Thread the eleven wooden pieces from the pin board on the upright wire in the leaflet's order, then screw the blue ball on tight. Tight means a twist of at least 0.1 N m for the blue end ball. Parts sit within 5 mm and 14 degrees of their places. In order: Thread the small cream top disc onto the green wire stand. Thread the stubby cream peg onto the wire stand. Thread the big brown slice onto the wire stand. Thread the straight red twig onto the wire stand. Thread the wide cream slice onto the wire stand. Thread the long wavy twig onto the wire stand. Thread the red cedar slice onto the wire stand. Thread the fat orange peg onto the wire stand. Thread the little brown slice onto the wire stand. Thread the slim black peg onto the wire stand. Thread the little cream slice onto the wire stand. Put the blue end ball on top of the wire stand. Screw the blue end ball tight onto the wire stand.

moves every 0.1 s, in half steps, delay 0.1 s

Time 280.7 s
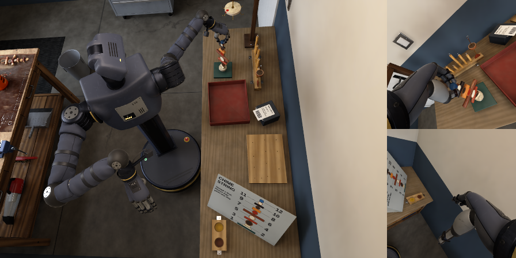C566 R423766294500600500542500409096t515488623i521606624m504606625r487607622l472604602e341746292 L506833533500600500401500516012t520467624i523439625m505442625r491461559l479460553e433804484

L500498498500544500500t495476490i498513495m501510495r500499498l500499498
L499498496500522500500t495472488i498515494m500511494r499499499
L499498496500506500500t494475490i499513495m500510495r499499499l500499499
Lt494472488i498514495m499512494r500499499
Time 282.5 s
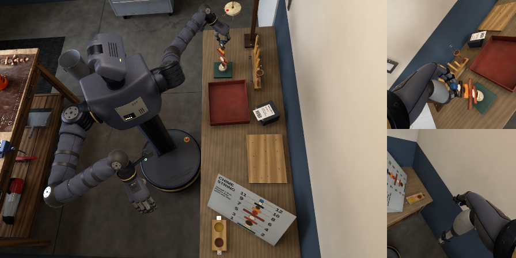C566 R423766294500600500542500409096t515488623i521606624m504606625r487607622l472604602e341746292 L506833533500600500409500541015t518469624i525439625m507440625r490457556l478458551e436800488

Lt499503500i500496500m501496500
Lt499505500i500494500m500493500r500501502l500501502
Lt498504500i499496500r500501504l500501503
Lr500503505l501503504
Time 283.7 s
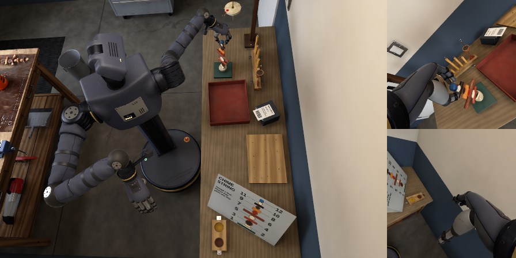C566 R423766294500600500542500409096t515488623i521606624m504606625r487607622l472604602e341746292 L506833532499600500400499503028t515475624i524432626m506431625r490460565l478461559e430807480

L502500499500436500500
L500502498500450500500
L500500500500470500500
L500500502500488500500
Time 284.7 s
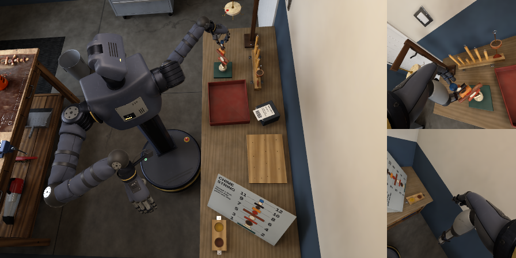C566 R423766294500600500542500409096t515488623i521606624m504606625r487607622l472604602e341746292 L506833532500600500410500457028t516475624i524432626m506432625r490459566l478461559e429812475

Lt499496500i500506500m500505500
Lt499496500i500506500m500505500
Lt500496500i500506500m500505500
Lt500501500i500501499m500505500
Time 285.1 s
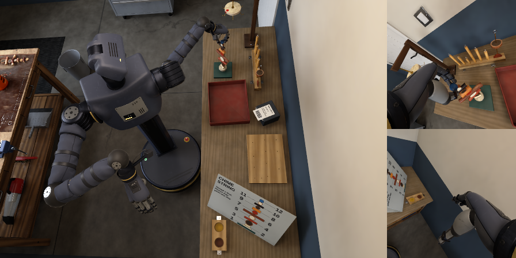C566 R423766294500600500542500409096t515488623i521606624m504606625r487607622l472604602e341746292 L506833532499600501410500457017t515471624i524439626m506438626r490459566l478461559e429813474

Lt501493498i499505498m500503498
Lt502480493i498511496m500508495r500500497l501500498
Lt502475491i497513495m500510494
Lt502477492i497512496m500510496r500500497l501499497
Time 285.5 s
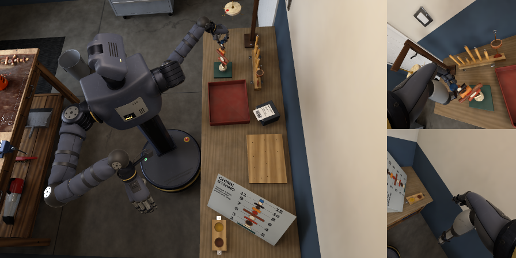C566 R424766294500600500542500409096t515488623i521606624m504606625r487607622l472604602e341746292 L506833532499600501410500457014t515469624i524441625m506440625r490459564l479461558e429813474

L500500500500504500500t502477492i497512496m499510496r500500497
L500498500500516500500t502476491i498513495m499511495r500500497l500500498
L500500500500534500500r500500497l500500498e503488515
L500500500500554500500t502475491i497514495r500500497l500500498
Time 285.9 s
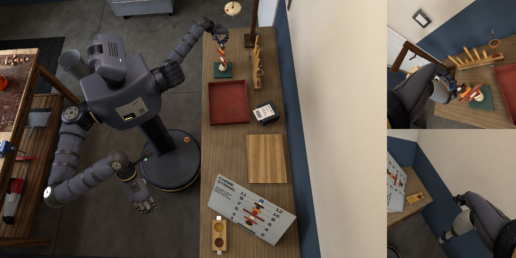C566 R423766294500600500542500409096t515488623i521606624m504606625r487607622l472604602e341746292 L506833532499600501406500465013t516468624i524441625m506440625r490460561l479460555e429811476

L500500500500568500500t501472489i496515494m500512494l500499498
L500500500500574500500t500471488i496516494m500513494r500499497l500499498
L500500498498572500500t499471487i497517493l500499498e528464539
L500500498500560500500t498470486i497519492
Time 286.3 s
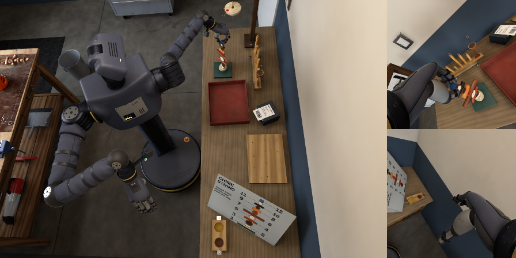C566 R423766294500600500542500409096t515488623i521606624m504606625r487607622l472604602e341746292 L506833533500600501401500516012t519468624i523440626m506442624r490459557l479459552e432803485

L500498498500544500500t497473488i498517493m500511495r499499499l500499499
L499498498500524500500t496470486i498519492m500511494
Lr499499499
Lt495470486r500499499
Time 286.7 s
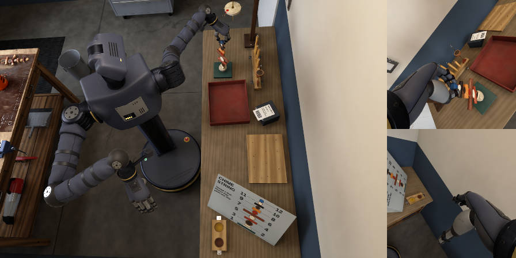C566 R424766294500600500542500409096t515488623i521606624m504606625r487607622l472604602e341746292 L506833533500600500409500542011t520468624i525441626m506442624r490458556l478458551e435800488

Li495517493
Lt497477491i496512495m500509495
Lt499492498i499504499m500504499
Lt501501500i501500500m501500500
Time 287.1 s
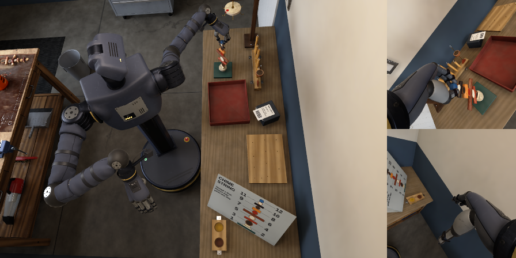C566 R423766294500600500542500409096t515488623i521606624m504606625r487607622l472604602e341746292 L506833532500600500409500542012t519467624i525441626m506441624r490457556l478458551e435800488

Lt500502500i501498500m500498500
Lt500503500i500497500m500497500
Lt499503500i500496500m500496500
L500500500t497506500i499493500m500493500r500500503l501502503
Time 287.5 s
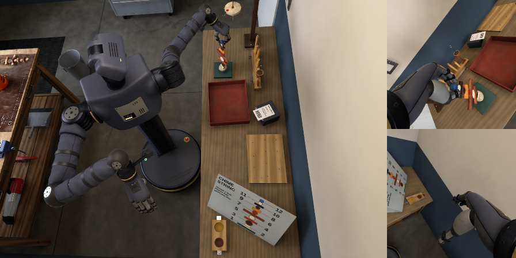C566 R423766294500600500542500409096t515488623i521606624m504606625r487607622l472604602e341746292 L506833532500600500409500542018t520471624i526438626m506438625r490457556l478458551e435800488

Lt496503500r500501504l500501503
Li499496499r500502507l500502505
Li499499500r500501504l500501503
L500500500500496500500t499500500r500500503
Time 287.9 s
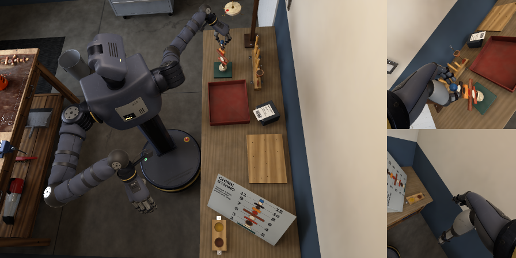C566 R423766294500600500542500409096t515488623i521606624m504606625r487607622l472604602e341746292 L507833532500600500409500542028t516475624i525432625m506432625r490459562l478460556e435800488

L500500500500484500500r500500502l501500502
L498500500500466500500r500500502
L498500500500446500500r500500502
L500500500500432500500l500500502e476538461
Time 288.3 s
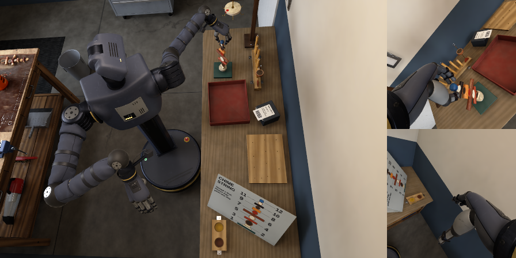C566 R424766294500600500542500409096t515488623i521606624m504606625r487607622l472604602e341746292 L506833532500600500403500524028t516475624i524432626m506432625r490459564l479460558e431804484

L500500498500428500500r500501501
L500500498500428500500r500501501
L500500500500440500500
L500500500500458500500e504522476
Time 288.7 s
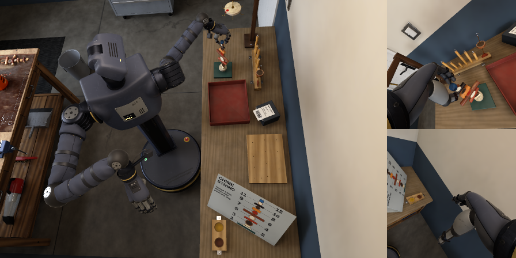C566 R423766294500600500542500409096t515488623i521606624m504606625r487607622l472604602e341746292 L506833532500600500404500471028t516475624i524432626m506432625r490460566l478461560e428811476

L500500500500478500500
hold
hold
hold
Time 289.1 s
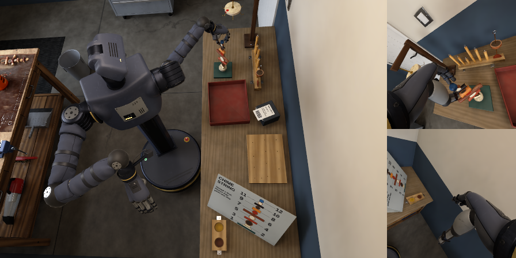C566 R423766294500600500542500409096t515488623i521606624m504606625r487607622l472604602e341746292 L506833532500600500410500457028t516475624i524432626m506432625r490460566l478461560e429813474

hold
Lt499497501i500505500m501503501
Li500506500m501504501
Lt500495500i500506500m500505500
Lt500494500i500506500m500506500
Lt500494500i500506500m500506500
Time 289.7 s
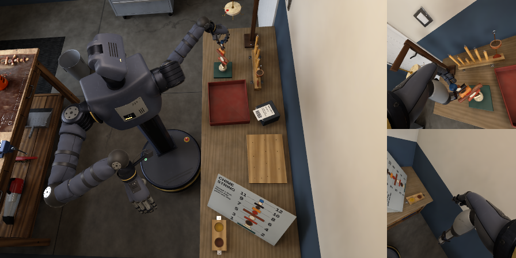C566 R423766294500600500542500409096t515488623i521606624m504606625r487607622l472604602e341746292 L506833532500600500410500457019t515471625i524438626m506436625r490460566l478461560e429812474

Lt500500499i499507500m500503500
Lt501487496i498507498m499506497r500500499l500500499
Lt503474491i497512495m499511494r500500497l500500497
L498500500500502500500t503469488i497513493m499513493l501500497
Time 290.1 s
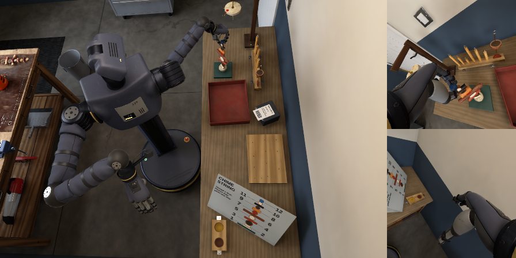C566 R424766294500600500542500409096t515488623i521606624m504606625r487607622l472604602e341746292 L507833532500600500410500457014t515470624i524442626m506439626r490460565l478461559e429813474

L498500501502516500500t503475491i498511495m500510495r500500497
L500500502502534500500m500511495r500500497l501499498
L500500502500552500500t502475490i498513495l501500498
L500500500498568500500t501474489i497514494m499512494r500500497l500500498
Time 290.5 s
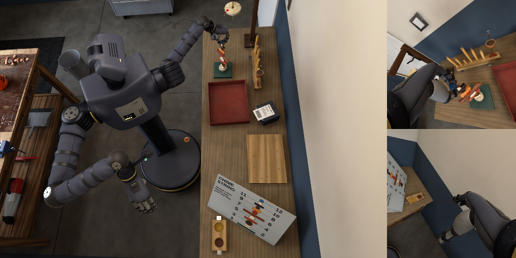C566 R423766293500600500542500409096t515488623i521606624m504606625r487607622l472604602e341746292 L506833532499600501403500474013t517468624i524440626m506439625r490460561l479460556e428809478

L500500498498574500500t499474489i497515494l500500498e521464540
L500498498500572500500t497473489i497517494r500499497l500500498
L502498499500560500500t496472488i497518493m500512495l500499498
L502498499500544500500t495471486i496518492m501513494l500499498
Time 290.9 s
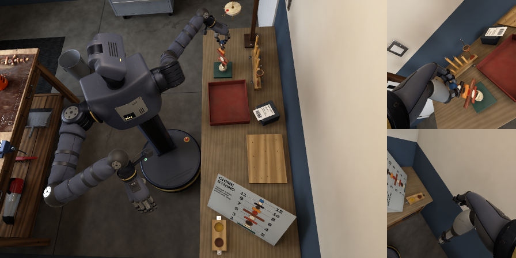C566 R423766294500600500542500409096t515488623i521606624m504606625r487607622l472604602e341746292 L506833533500600500404499527010t521466624i525441626m505441624r490460558l479460553e433801487

L500498498500524500500t494470486m501512494r499499499
Li495517493l500499499
Lt493470486r500499499
hold
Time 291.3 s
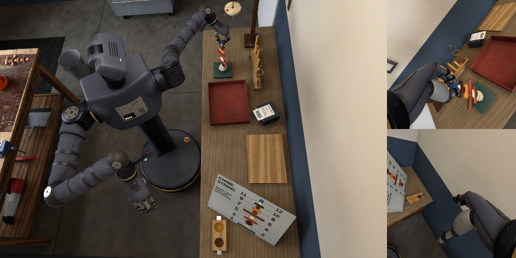C566 R423766294500600500542500409096t515488623i521606624m504606625r487607622l472604602e341746292 L506833533500600500409500541010t522466624i525441626m505442624r490458556l478458551e435799488

Lt494477491i497513495m500509496r500499499
Lt497492498i499505499m500503499r499500500
Lt500501500i500499500m500499500
Lt500502500i500498500m500498500r500501501
Lt499503500i500497500m500497500
Lt499503500i500496500m500497500
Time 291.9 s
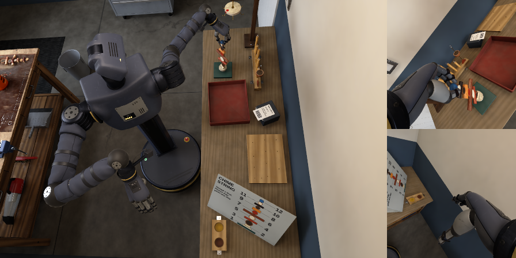C566 R423766294500600500542500409096t515488623i521606624m504606625r487607622l472604602e341746292 L507833532500600500409500542016t522470624i525438626m505439625r490459557l478458551e435799488

Lt496506500i500493500m501493500r500501504l501502503
Lt495505500i499495499l500501503
Lt495503500r500500506l500502505
Lt497500500r500500505l500501503
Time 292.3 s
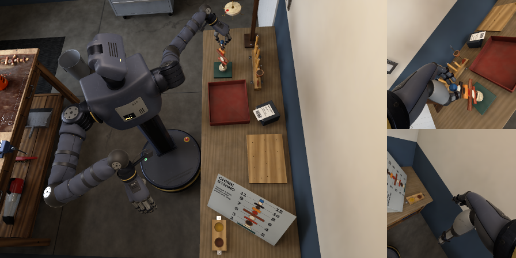C566 R423766294500600500542500409096t515488623i521606624m504606625r487607622l472604602e341746292 L506833532500600500409500542028t517475624i524432625m506432625r490460561l478460555e435799488

L500500500500498500500r500499503l500500503
L500500500500484500500r500500502l501500502
L500500500500466500500t499500500
L498500500500446500500l501500501
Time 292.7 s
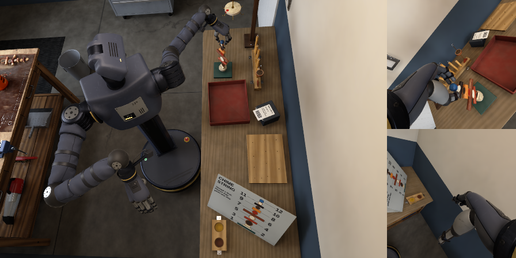C566 R424766294500600500542500409096t515488623i521606624m504606625r487607622l472604602e341746292 L507833532499600500404499529028t516475624i524432625m506432625r490460565l479461558e433801486

L498498500502432500500r500500501l500500501e474540461
L500498500502426500500l500500501
L502500499500428498500
L500500498500442498500
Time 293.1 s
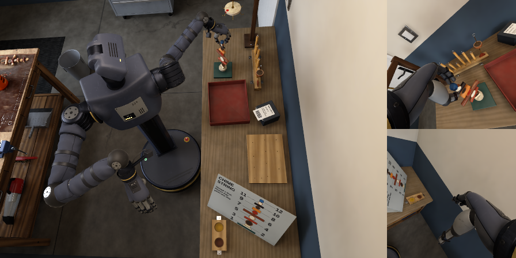C566 R423766294500600500542500409096t515488623i521606624m504606625r487607622l472604602e341746292 L506833532499600500403500476028t515475624i524432625m506432625r490460566l479461559e428809478

L500500500500458500500
L500500500500478500500
hold
hold
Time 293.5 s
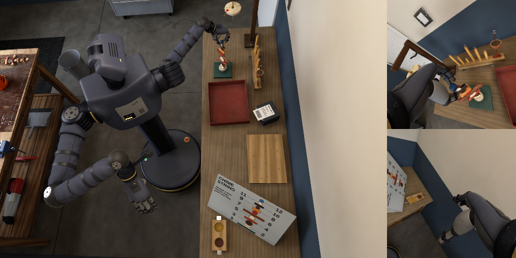C566 R423766294500600500542500409096t515488623i521606624m504606625r487607622l472604602e341746292 L506833532500600500410500457028t515475624i524432625m506432625r490460566l479461559e427812475

L500500500500500500500
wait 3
L501500502t500496500i500503500m500503500
Lt500495500m500504500
Lt500495500i500503500m500504500
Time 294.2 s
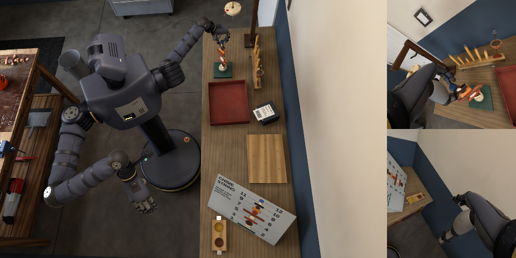C566 R423766294500600500542500409096t515488623i521606624m504606625r487607622l472604602e341746292 L507833532500600500410500457022t515472624i524434625m506434625r490460566l479461559e428811475

Lt500496500i500503500m501504500
Lt500501500i500503501m501504501
Li500503501m500504501
L500500500i500505500m499500500
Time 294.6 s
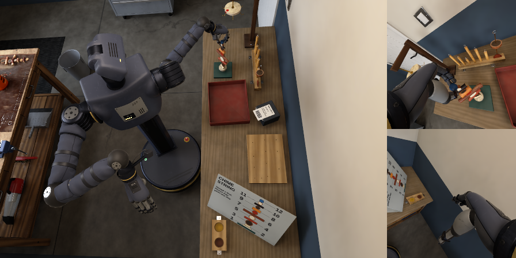C566 R423766294500600500542500409096t515488623i521606624m504606625r487607622l472604602e341746292 L507833532500600500410500457019t515472625i524438626m507438626r490460566l479461559e428811475

Li500507500m500499499
Li500506500
Lt500493499i499503499m500505499r500500499
Lt501484495i498507496m499509497r500500497l500500498
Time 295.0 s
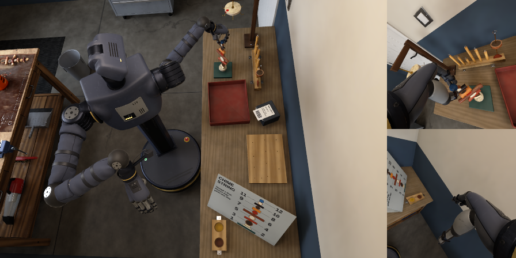C566 R424766294500600500542500409096t515488623i521606624m504606625r487607622l472604602e341746292 L507833532500600500410500457016t515471624i524441627m506439625r490460566l479461559e428811475

Lt502478493i497511495m499511496l501500497
L498500500500502500500t503477492i498512495m500511495r500500497
L500498500500516500500i498513495m500512495r500500497l501499498
L500498500500534500500t502478492r500500497l500500498e503486515
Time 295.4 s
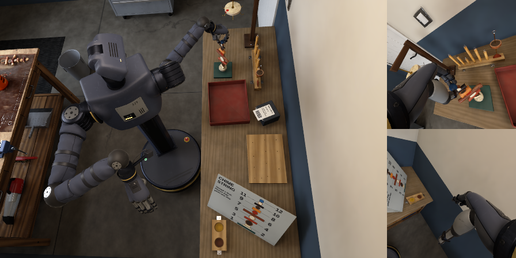C566 R424766294500600500542500409096t515488623i521606624m504606625r487607622l472604602e341746292 L507833532500600500408500462013t516469624i524441625m506440625r490460562l479460556e427811476

L500498500500552500500r500500497l500500498
L500500500500568500500i497512496r500500497l500500498
L498500500500574500500t498475490i497513495m499512494l500499498e521464540
L499498498500572500500t496472489i496515494m499513494r500499498l500499498
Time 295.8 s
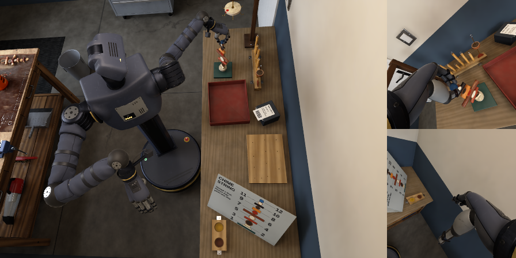C566 R423766294500600500542500409096t515488623i521606624m504606625r487607622l472604602e341746292 L507833533500600501400500508011t521468624i525441626m506442625r490460559l479460553e430804483

L499498498500560500500t495470487i496518492m500514493r500499498l500499498
L500498500500544500500t493471487
L500498500500524500500t491471487r500499499l500499499
Lt489471487i496517493
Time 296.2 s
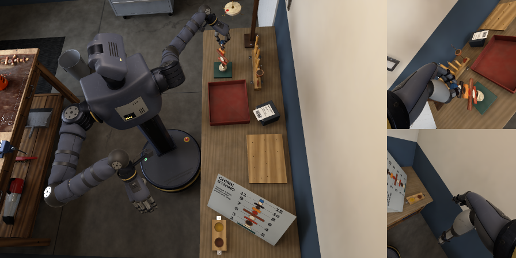C566 R424766294500600500542500409096t515488623i521606624m504606625r487607622l472604602e341746292 L507833533500600501409500541009t524467624i525442625m506443624r490459557l478459551e434799488

hold
Lt488471486i496516493r499499499
Lt495478491i496512495m500509495
Lt496492498i498504499m500503499r501500500
Lt500501500i500499500m500499500r501501501
Lt499502500i501498500m500498500
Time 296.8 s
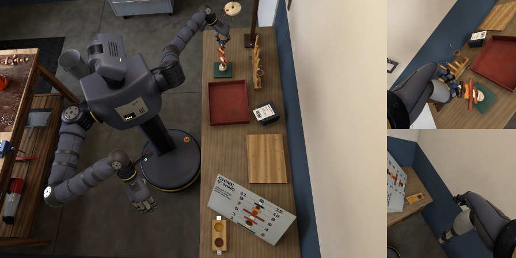C566 R424766294500600500542500409096t515488623i521606624m504606625r487607622l472604602e341746292 L507833533500600501409500541011t525468624i525441626m506443625r491458556l478458551e435799488

Lt499503500i500497500m500497500
Lt499504500i500496500m500496500
Lt494508500i499492500m500490500r499501502l500502504
Lt493505500r499501506l500501503
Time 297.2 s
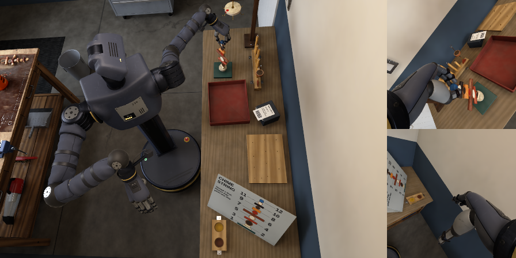C566 R423766294500600500542500409096t515488623i521606624m504606625r487607622l472604602e341746292 L507833532500600501409500541020t524472624i525437626m506438625r491459557l478458551e435799488

Lt493502501l501502505
Lr500500503l500500503
Lt498500500r500500502l500500503
Lt499500500i499500500m500501501r500500502l500500502
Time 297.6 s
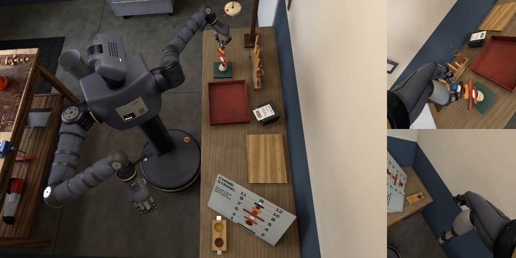C566 R423766294500600500542500409096t515488623i521606624m504606625r487607622l472604602e341746292 L507833532500600501409500541030t516476625i524431626m506430625r490460563l478460557e435799488

Lr500500502
Lt499500500r500500502l501500501
Ll501500501
Lt499495500i500505500m500505500
Lt500494500i500506500m500506500l500501501
Li500506500m500506500
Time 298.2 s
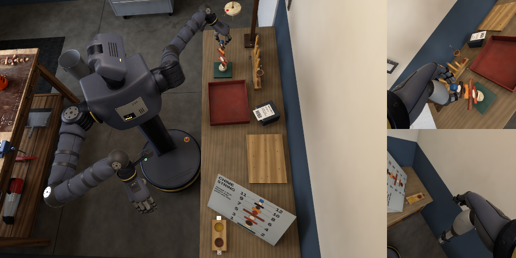C566 R423766294500600500542500409096t515488623i521606624m504606625r487607622l472604602e341746292 L507833532500600501409500541025t515473625i524434626m506434626r490460566l479460559e435799488

Lt500495500i500506500m500506500
Lt500500499i500506500m500506500
Lm500504499
Lt501492498i499504499m500504498l500500499
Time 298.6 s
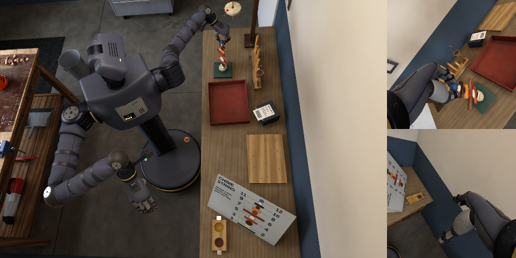C566 R423766294500600500542500409096t515488623i521606624m504606625r487607622l472604602e341746292 L507833532500600501409500541017t515472625i524440626m506440627r490460566l479461560e435799488

Lt502484496i499505497m500505496r500500497l501500497
Lt502479494i499507497m500507496
Lr500500497l501499497
Lt502482495i498508497m500508497r500500497l501499497
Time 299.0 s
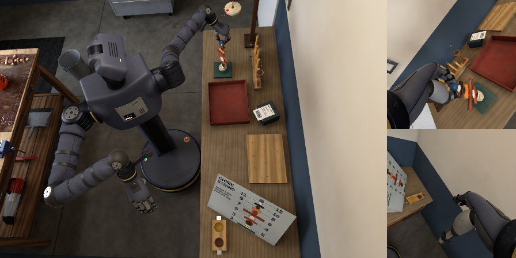C566 R423766294500600500542500409096t515488623i521606624m504606625r487607622l472604602e341746292 L506833533500600501409500541014t515469624i524440625m506440625r490460563l479461557e435799488

Lt502486496m500507497
Lt502488497i499506498m500506498r500500497l500500498
Li499506498l500500498
Lr500499497l500500498
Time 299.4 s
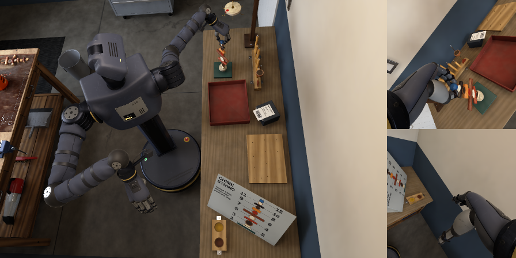C566 R423766294500600500542500409096t515488623i521606624m504606625r487607622l472604602e341746292 L507833532500600501409500541015t515469624i524440625m507440625r490460560l479460554e435799488

Ll500499498
hold
Lm499506497r500499499l500499499
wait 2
Lr499499499l500499499
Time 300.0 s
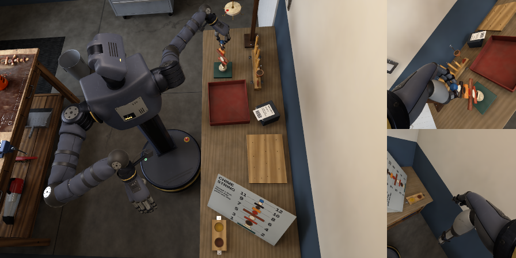C566 R423766294500600500542500409096t515488623i521606624m504606625r487607622l472604602e341746292 L507833532500600501409500541015t515470624i524440625m506440625r490458556l478458551e435799488

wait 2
Lt501491497i499505498m499504498r500501501l500501501
Lt500504500i502497500m497497500r501501503l500501502
Lt501505500i502496500l501501503
Lt503504500i500495500m497498500r500500503
Lt505501500i497496500m496501500
Lt505500500i496497500m497503500r500500502l500500501
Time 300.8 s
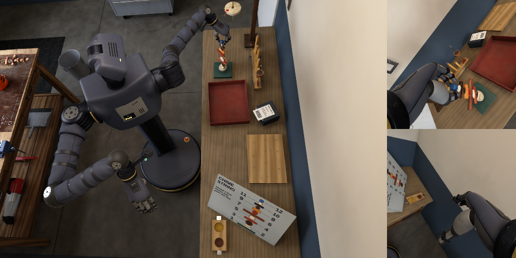C566 R423766294500600500542500409096t515488623i521606624m504606625r487607622l472604602e341746292 L507833532500600501409500541023t517474624i525435625m502438625r490459560l479459554e435799488

Lt503498500i497500500m498503500l500500501
Lt501492499i498505499m501505499
Lt498484497i498511498m504509498r500500501l500500501
Lt497480495i498513497m504510497
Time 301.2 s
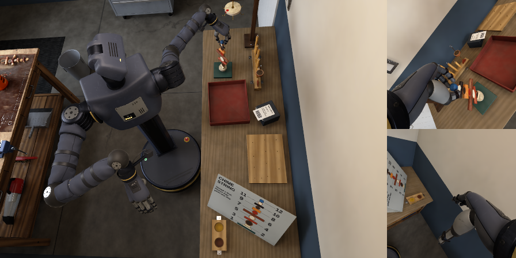C566 R423766294500600500542500409096t515488623i521606624m504606625r487607622l472604602e341746292 L507833532500600501409500541015t521470624i521437625m500443625r491459561l478459555e435799488

Lt493484495i499512497m503505498
hold
Lt494484495i501512497m502504498
Lt494483494i502512496m503504497r500501501
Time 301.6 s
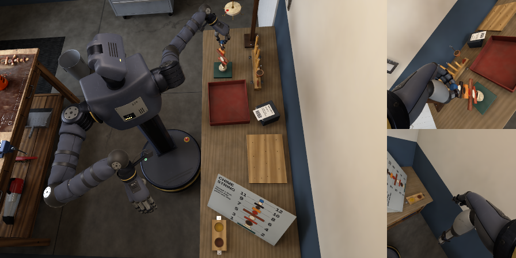C566 R423766294500600500542500409096t515488623i521606624m504606625r487607622l472604602e341746292 L507833532500600501409500541012t519469624i520439625m503444625r491459562l478459555e434799488

Lt494482494i502513496l501500501
Lt494481494i501513496m503504497
Li500514496
Lt493480494m502505497
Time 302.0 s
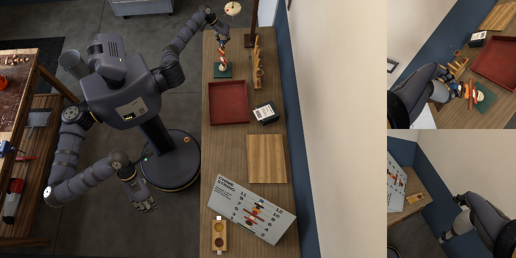C566 R423766294500600500542500409096t515488623i521606624m504606625r487607622l472604602e341746292 L507833533500600501409500541012t519468624i525440626m507442625r491460563l479459556e434799488

Li497514496
Lt496484495i497510497
Lt493494498i500504498m501500499
Lt490503499i504499499m500494500
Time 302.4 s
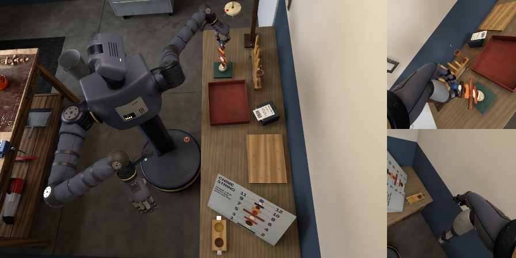C566 R424766294500600500542500409096t515488623i521606624m504606625r487607622l472604602e341746292 L507833533500600501409500541013t519469625i527442626m509440625r491460563l479459556e435799488

Lt490504499i504498499m500493500
Lt495503499i502496500m498496500
Lt502503500i498496500m496499500
Lt504502500i496496500m495502500
